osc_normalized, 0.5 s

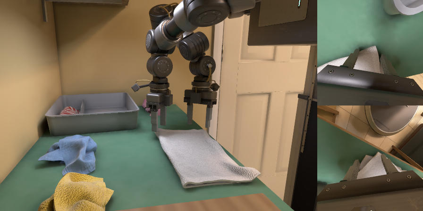R 338 -106 37, 5 9 -99, -69 73 3, 63. L 488 -97 39, 0 0 -100, -55 -84 0, 63. Base. Camera 617 674 301, -16 -96 -24, -99 16 0

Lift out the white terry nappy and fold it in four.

[0.005, 0.008, -0.104, 0.000, 0.000, 0.000, -0.14, 0.007, -0.019, -0.118, 0.002, 0.003, 0.001, -0.09, 0.000, 0.000, 0.000]
